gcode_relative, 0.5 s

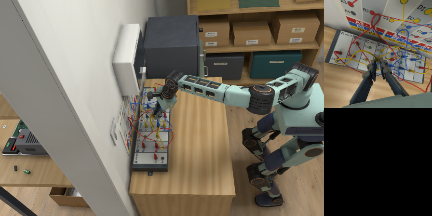R 697 76 943, 40 -8 -91, 47 -84 28, 12. Base. Camera 506 942 2005, 12 -65 -75, -99 -7 -10

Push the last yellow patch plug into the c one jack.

G91 G1 X32.8 Y25.5 Z17.9 A18.9 B-6.0 C-7.2 S0.0
